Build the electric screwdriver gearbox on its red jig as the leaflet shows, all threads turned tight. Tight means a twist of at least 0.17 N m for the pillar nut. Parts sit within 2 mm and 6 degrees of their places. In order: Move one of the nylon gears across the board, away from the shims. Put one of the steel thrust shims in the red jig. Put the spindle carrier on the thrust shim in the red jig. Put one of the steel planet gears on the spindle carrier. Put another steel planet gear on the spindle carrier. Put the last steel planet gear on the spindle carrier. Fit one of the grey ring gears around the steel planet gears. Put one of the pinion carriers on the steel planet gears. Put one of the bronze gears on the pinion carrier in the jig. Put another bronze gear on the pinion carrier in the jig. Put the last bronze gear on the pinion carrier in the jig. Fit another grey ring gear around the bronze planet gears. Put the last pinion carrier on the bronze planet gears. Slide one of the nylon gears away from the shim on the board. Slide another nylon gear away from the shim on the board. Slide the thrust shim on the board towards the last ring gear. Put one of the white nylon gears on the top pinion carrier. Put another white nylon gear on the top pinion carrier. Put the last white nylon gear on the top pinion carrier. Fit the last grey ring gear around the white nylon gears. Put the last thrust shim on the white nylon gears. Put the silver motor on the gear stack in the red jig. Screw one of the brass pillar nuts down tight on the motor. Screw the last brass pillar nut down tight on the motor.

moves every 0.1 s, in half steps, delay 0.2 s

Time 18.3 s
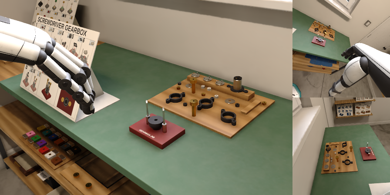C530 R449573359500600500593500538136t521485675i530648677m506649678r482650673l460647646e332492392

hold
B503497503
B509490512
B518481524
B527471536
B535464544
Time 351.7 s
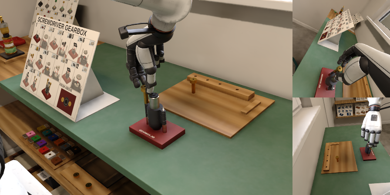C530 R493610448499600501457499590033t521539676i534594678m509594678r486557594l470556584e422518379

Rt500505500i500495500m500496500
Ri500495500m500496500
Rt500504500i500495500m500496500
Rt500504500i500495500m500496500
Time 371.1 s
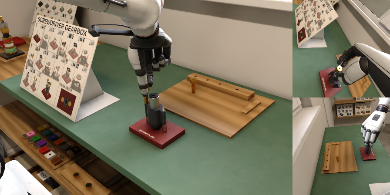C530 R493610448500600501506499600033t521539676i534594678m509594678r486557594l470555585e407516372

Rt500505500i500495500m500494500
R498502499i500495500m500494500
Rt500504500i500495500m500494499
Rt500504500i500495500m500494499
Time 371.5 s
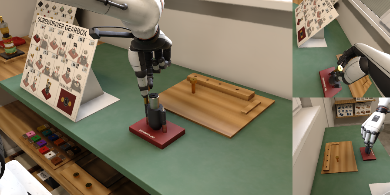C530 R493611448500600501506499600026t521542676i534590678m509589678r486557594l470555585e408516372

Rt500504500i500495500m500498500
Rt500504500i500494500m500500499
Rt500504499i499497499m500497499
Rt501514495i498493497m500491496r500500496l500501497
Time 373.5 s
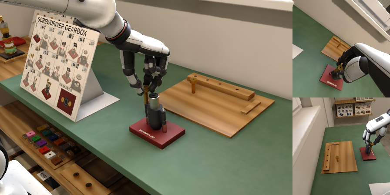C530 R492612448500600501578499563012t518550675i535584678m508583677r486560580l469559572e393517362

Rt508525491i496486495
hold
R501498498500500500500
hold
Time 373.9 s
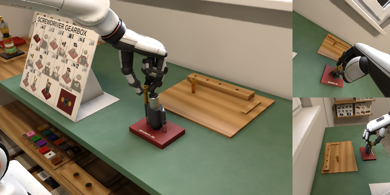C530 R492612448501600501585499552012t518550676i534584678m508583677r486561580l469559572e393517360

Rt507522493i497488496m500490496
Rt503509497i499495498m500496498
Rt500499500i500501500m500501500
Rt500499500m500501500
Rt500499500i500501500m500502500
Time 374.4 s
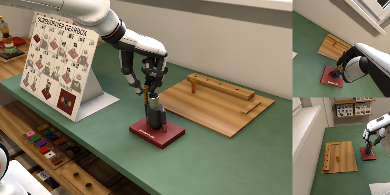C530 R492612448501600501585499553013t519549676i534584678m508583678r486561580l469559572e393517360

Rt500499500i500502500m500502500
Rt500496500i500504500m500505500r500500501l500500501
Rt502492500i499508500m501509500r500500504l500499502
Ri499506500m501507500r500499506l501497507
Rt502496500r500495507l501498504
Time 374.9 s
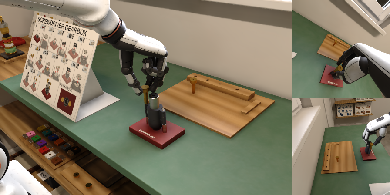C530 R492611448501600501585499552020t518546676i534588678m508586678r486561580l469559573e393517360

Rr500497508l501498507
Rt501500501r500499506l501499506
Rr500501504
Rr500500503
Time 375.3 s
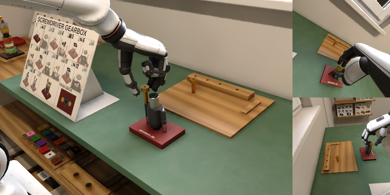C530 R492611448501600501585499552033t520539676i533594678m509593678r486557587l469557578e393517360

R498498499l500500501
R498498499500486500500
R498498499500470500500
R501500498500464500500
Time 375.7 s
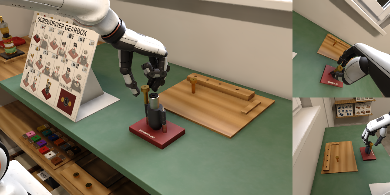C530 R492611448501600501585499553033t521539677i533594678m509593678r486557594l470555584e393517360

R503500500502462501500
R503498500502462501500
R501496498502462501500
R501498498502456501500
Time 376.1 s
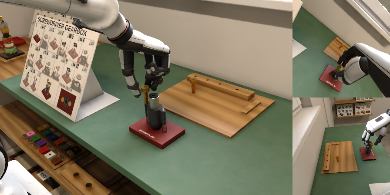C530 R492612448501600500567500574033t521539677i533594678m509593678r486557594l470555584e393517363

R501500498502454501500
R503500500502452501500
R503498500503446502500
R503500500503442502500
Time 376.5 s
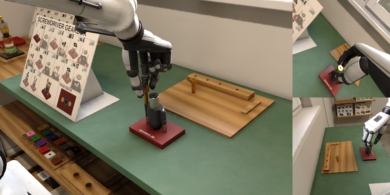C530 R492611448501600500539500592033t521539677i533594678m509593678r486557594l470555584e397516367

R503500500502458501500
R501500498500484503500
hold
hold
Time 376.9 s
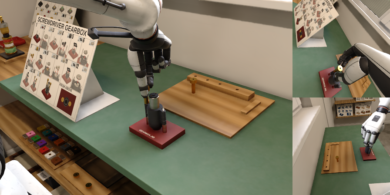C530 R493611448501600501506499600033t521539677i533594678m509593678r486557594l470555584e407516372

hold
hold
hold
R501498498
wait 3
Rt500504500i500497500m500498500
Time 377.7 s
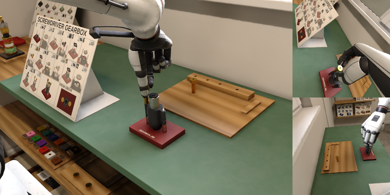C530 R493611448500600501506499600033t521539677i533594678m509593678r486557594l470555584e408516372

Rt500506500i500495500m500495500
R501500498t500506500i500495500
Rt500506500i500495500m500495500
Rt500505500i500495500m500495500
Rt500505500i500499500m500495500
Rt500500499m500495500
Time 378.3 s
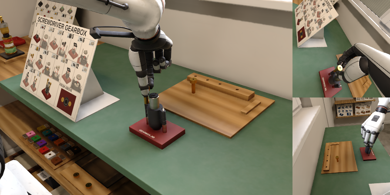C530 R493611448500600501506499600021t521546677i533588678m509588678r486557594l470555584e408516373

Rt500503499i500498499m501500500
Rt501513496i499492498m500496498r500500498l501500499
Rt502522494i498488497m500492496r500500496l501501496
Rt502522493m499491496r500500496
Ri498488496r500500496l501501496
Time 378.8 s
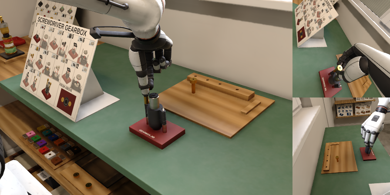C530 R493611448500600501506499600017t521548677i534587678m509584678r486557593l470555584e408516373

R498498499500504500500t503522493r500500496l501501497
R498498499498524499500m500491496r500500496l501501497
R497498500498548499500i498488496r500501496l500501497
R497498500500556500500t504524492i498487496m500491496r500501496l500500497
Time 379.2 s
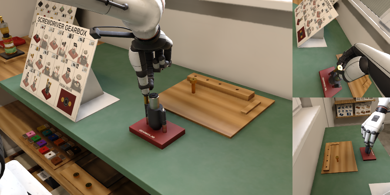C530 R493611448500600501507499600014t520549677i534586678m508583677r486557588l470557579e408516372

R498498499500554500500t506527490i497486495m499489494r499501496l500501497
R498498499500552497500t508529489m499487494r499501496l500501497
R497498500500548497500t509528490
R499498502500544497500i497486495m500489495r500502498l500501498
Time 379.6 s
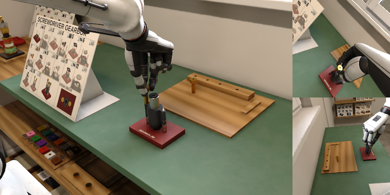C530 R493611448499600501539500592013t518550676i534585678m509584678r486558584l470557575e399516368

R499498502498540499500t511527490l500501499
R499498502498538499500
R499498502500536497500t512527490r499502499
R499498502500534497500
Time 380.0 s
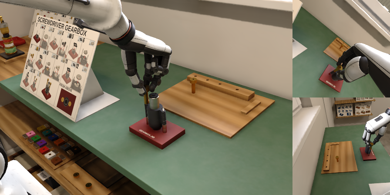C530 R493612448499600501571500571012t516551676i535585678m509583677r486560580l469559572e394517363

R500498500498522499500t513528490i496486495
hold
R502498501
hold
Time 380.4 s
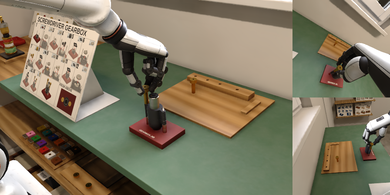C530 R492612448500600501585499553012t516551676i535585678m509583677r485561579l469560572e393517361

Rt512524492i497487496m499490496
Rt505510497i499495498m500496498
Rt499500500i500501500m500501500
Rt499499500
Rt500499500i500502500m500502500
Rt501499500i500502500m500502500
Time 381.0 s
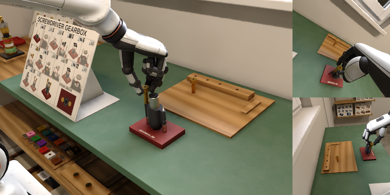C530 R492611448500600501585499553014t518549676i534585678m509583677r485561579l469560572e393517361

Rt501496500i500505500m500505500r500500501l500500501
Rt503491499i500507500m500509500r500500504l500500504
Rt504492500i499505500m500507501r500497508l500498505
Rt503496500r500498505l501496508
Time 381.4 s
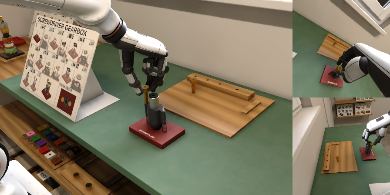C530 R493611448500600500585499553019t517546677i534588678m509586677r485561579l469560572e393517361

Rr500497508l501498505
Rr500498507
Rr500498505l501500502
Rr500500503l501500502
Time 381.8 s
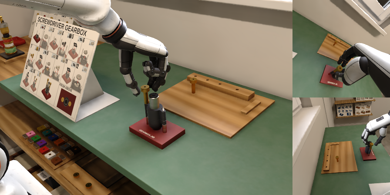C530 R493611448500600500585499553034t521539676i533594678m509594678r486558588l469556580e393517361

Rl501500502
R498498499500488500500l501500502
R500498497500472500500
R501498498500462500500l500499501
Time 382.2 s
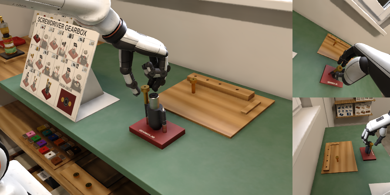C530 R493611448500600500585500553033t521539676i533594678m509594678r486557594l469557583e393517361

R501498498502460501500l500499501
R501498498502462501500
R501500498502460501500
R501500498502456501500
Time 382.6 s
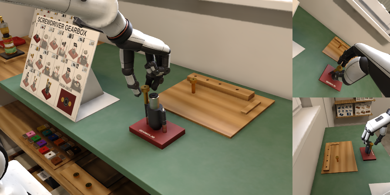C530 R492611448500600500569500572033t521539676i533594678m509594678r486557594l469556584e393517363

R503498500502454501500
R503500500502452501500
R503500500503446502500
R501500498503442502500
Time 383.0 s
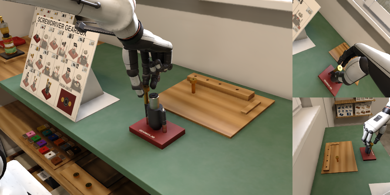C530 R493611448501600500542500591033t521539676i533594678m509594678r486557594l469555585e398516367

R501500498502460501500
hold
hold
hold
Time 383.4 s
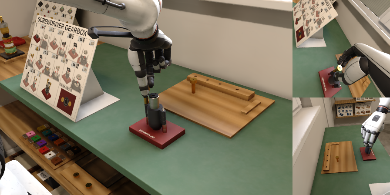C530 R493611448501600501507499600033t521539676i533594678m509594678r486557594l469555585e407516372

R498500499499500502500
Rt501502500i500498500m500497500
R500500500t501504500i500496500m500495500
Rt500504500i500496500m500495500
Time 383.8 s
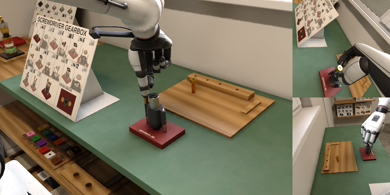C530 R493611448500600501506499600033t521539676i533594678m509594678r486557594l469555585e408516372

Rt500504500i500495500m500495500
Rt500503500i500495500m500495500
Rt500503500i500495500m500495500
Rt500503500i501500500m500495500
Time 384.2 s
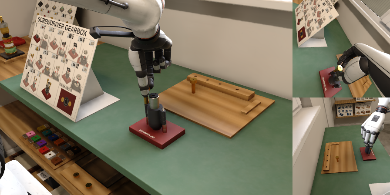C530 R493611448500600501506499600024t521543676i533589678m509588678r486557594l469555585e408516373

Rt500504500i500501500m501500500
Rt500504499i499496499m500497499r500500499
Rt501513496i498491497m500493496r500500496l501501497
Rt501514495i499490497m499491496l501501496
Rt501516495i499490497m499490496r500500496
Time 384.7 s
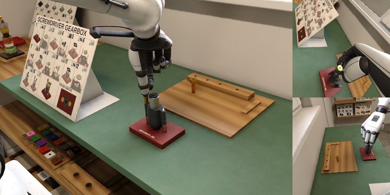C530 R493611448500600501506499600018t522547677i534587678m509585678r486557594l469555585e408516373

R500498497500504500500t501517494r500500496l501501496
R500498497500526500500i498490497r500500496
R498498499500548500500t502519494i498489497m500490496r500501496l501501497
R497498498501556498500t502520494r500501496l500501497
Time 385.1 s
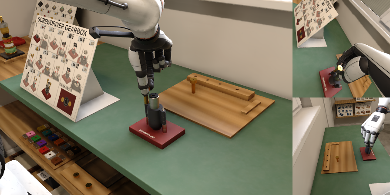C530 R493612448500600501507499600015t522548676i534585678m508583678r486557589l470557580e408516372

R497498498500554497500t504523492i497488496m500488494r500501496l500501497
R497498498498550499500t506525491i497487495m499486493r500501496l500501497
R498498499498546499500r500501497l500501497
R498498499498544499500t509524492r500501497
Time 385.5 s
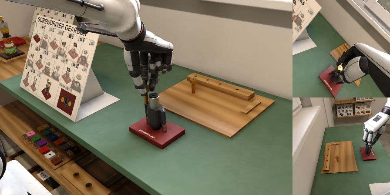C530 R493612448499600501544499590013t518549675i535584678m509583678r486558584l469558576e398516367

R498498499500542497500t511523492m500487494r499502498
R498498499500540497500
R498498499498536499500
R498498499498532499500t512524492r500502499
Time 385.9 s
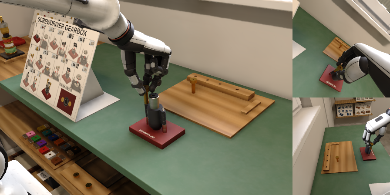C530 R493612448500600501573499568012t516550675i535583677m508583677r486560580l469559573e393517363

R500498500498522499500
R500498500498510499500t514524492
hold
hold
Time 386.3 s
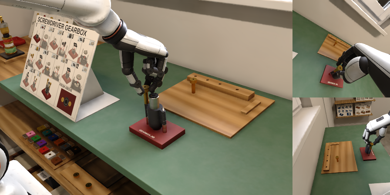C530 R493612448500600501585499553012t516550675i535583677m509583677r486561579l469559573e393517361

Rt513521493i497489496m499488495
Rt505509498i498495499m500495498
Rt500499500i500501500m500501500
Rt500499500
Rt501499500i500502500m500501500
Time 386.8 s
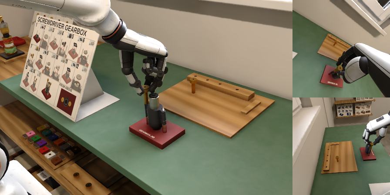C530 R493612448501600501585499553013t516549675i535583678m508583678r486561579l469559572e393517361

Rt501498500i500502500m500502500
Rt501496500i500504500m500505500r500500501l500500501
Rt504492501i499507500m500510500r500499502l500500504
Rt504494501m500507500r500497508l500499505
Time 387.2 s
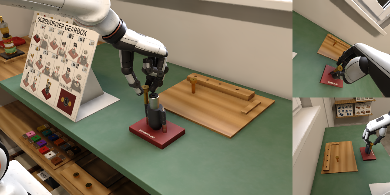C530 R493611448501600501585499553019t516546675i535587678m508586678r486561579l469559573e393517361

Rt504496501r500498505l501498505
Rr500498509l502496506
Rr500499507l501497505
Ri499500500r500499506l501498504
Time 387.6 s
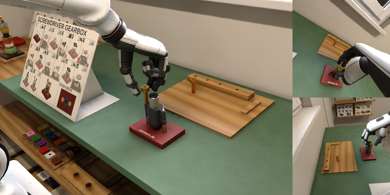C530 R493611448501600501585499553033t520539676i534593678m508594678r486559586l469557578e393517361

Rl500500502
Rl500501502
R500498497500488500500t501500500r500500501
R500498497500472500500
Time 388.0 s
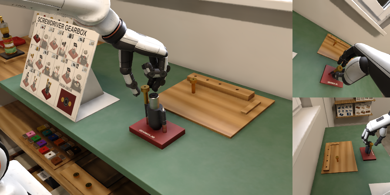C530 R493611448501600501585499553033t521539677i534593678m508594678r486557593l470555583e393517361

R501498498500462500500
R501498498500460500500
R501498498502462501500
R501498498502458501500
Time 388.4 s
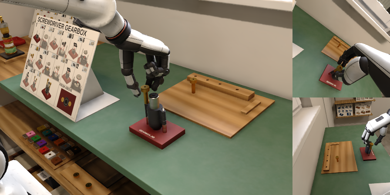C530 R492611448501600500574500567033t521539677i533593678m508594678r486557594l469556585e393517362

R503500500502454501500
R503498500502454501500
R503498500503452502500
R503498500503446502500
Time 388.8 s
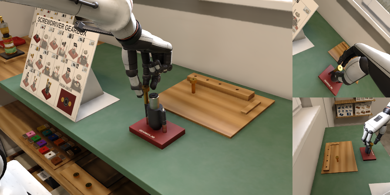C530 R493611448501600500546500589033t521539677i533593678m508594678r486557594l469556585e396516366

R501500498502444501500
R501500498500462503500
R501500498500484503500
hold
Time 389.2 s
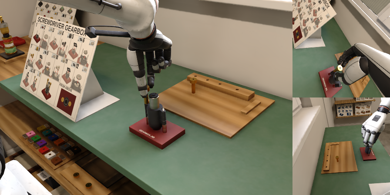C530 R493611448501600501509499600033t521539677i533593678m508594678r486557594l469556585e405516371

hold
R500500500
R500502500t500503500i500498500m500497500
Rt500505500i500495500m500495500
Rt500505500
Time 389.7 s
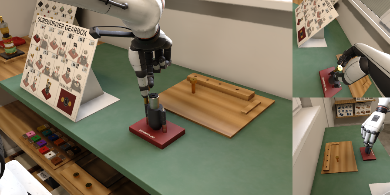C530 R493611448500600501506499600033t521539677i533593678m508594678r486557594l469556585e408516373

Rt500505500i500495500m500495500
Rt500504500i500495500m501495500
Rt500504500i500495500m501495500
Rt500504500i500500499m500495500
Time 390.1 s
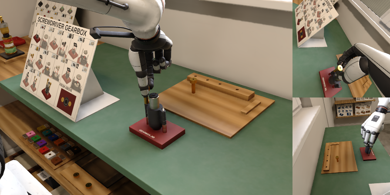C530 R493612448500600501506499600022t522544677i533588678m508588678r486557594l469556585e408516373

Rt500505499i500497499m499497499
Rt501515495i499492497m499493496r500500496l501500497
Rt502520493i498489497m499491495l501501496
Rr500500496
Ri498489497m500491496r500500496l501501496
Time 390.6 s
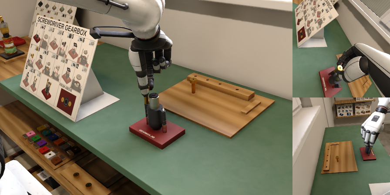C530 R493612448500600501506499600016t522548677i534586678m509584678r486557593l470556584e408516373

R498498499500504500500t501518494r500500496
R498498499500524500500r500501496l501501497
R498498499498548499500r500501496l500501497
R497498498498556499500t503520493i498489496m500491496r499501496l500501497
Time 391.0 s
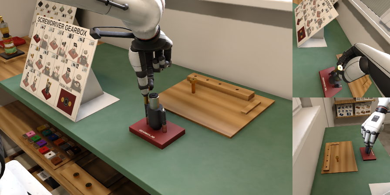C530 R493612448500600501507499600014t522549676i534585678m509583677r486557587l470557579e408516372

R498498499500554497500t505523493i497488496m500489496r499501496l500501497
R498498499500552497500t507525492i497487496m499487495r499501497l500501497
R498498499500546497500t509523492i497488496m499487495r500501497l500501497
R500498497498542499500t511520494i497490497m499488495r500502498
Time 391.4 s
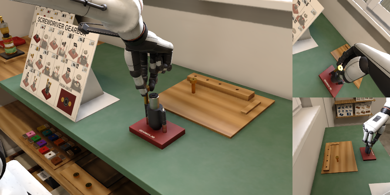C530 R493612448499600501544500590013t517550676i535584678m509584678r486558582l470559575e398516367

R498498499498540499500t512519494m500489495l500500499
R497498500498540499500t512523492i496485495m500490495r499502499
R497498500498538499500t513526491i496484494m499489495
R497498500498532499500
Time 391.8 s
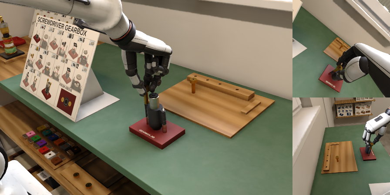C530 R493612448500600501568500573012t516550676i535585678m508581677r486560580l469560572e393517363

R500498500498522499500
R500498500t513526490
hold
Rt514527490i497484494
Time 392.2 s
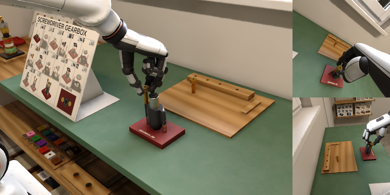C530 R492612448500600501585499553012t516550676i534585678m508582677r485561579l469559572e393517361

Rt513523492i497486495m500490495
Rt505510497i499494498m500496498
Rt500499500i500501500m500501500
Rt500499500i500501500
Rt500499500i499502500m500502500
Rt501498500i499502500m500502500
Rt501496500i499504500m500505500r500500501l500500501
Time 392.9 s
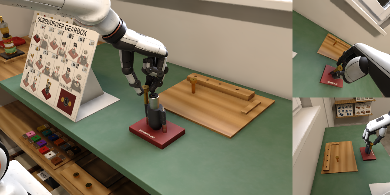C530 R493611448500600500585499553016t516548676i535586678m508584678r485561579l469559572e393517361

Rt503492500i500508499m500509500r500499502l500499502
Rt504494501i500505500m501507500r500497509l501497507
Rr500498506l502496507
Rr501496506l501498507
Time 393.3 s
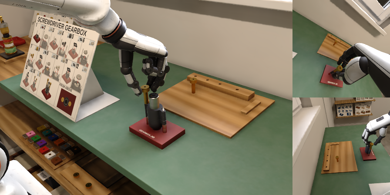C530 R492611448500600500585500552029t518541676i534593678m508592678r485560581l468559574e393517361

Rt501500500r501498505l500501504
Rl501501504
hold
Rr499501502
